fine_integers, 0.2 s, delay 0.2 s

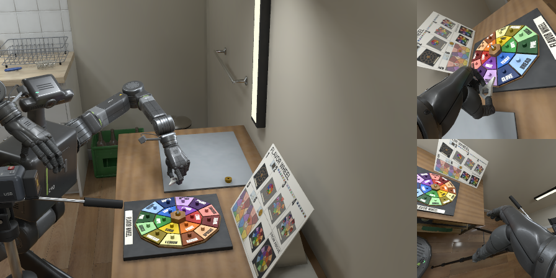R 265 -274 394, -1 1 -100, 100 0 -1, 96, tips 15 -12 123, 21 106 124, 4 106 125, -13 107 122, -28 104 102. L 458 230 75, 0 1 -100, -75 66 1, 16, tips 17 -25 107, 17 -68 108, 6 -45 63, -10 -43 56, -22 -42 50. Base. Camera 1021 -1233 997, -25 87 -43, 96 28 -1
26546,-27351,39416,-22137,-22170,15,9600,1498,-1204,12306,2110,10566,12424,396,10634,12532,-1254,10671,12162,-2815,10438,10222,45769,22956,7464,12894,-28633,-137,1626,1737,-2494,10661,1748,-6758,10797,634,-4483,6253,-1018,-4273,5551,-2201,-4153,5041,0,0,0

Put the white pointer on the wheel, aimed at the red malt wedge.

26580,-27385,39390,-22131,-22162,11,9600,1492,-1200,12307,2112,10562,12425,393,10631,12533,-1256,10666,12164,-2816,10434,10224,47481,18842,7470,20290,-24012,-63,109,1762,-2877,10546,1823,-6244,10626,636,-4485,6245,-1031,-4296,5529,-2138,-4106,5082,0,-1,-1
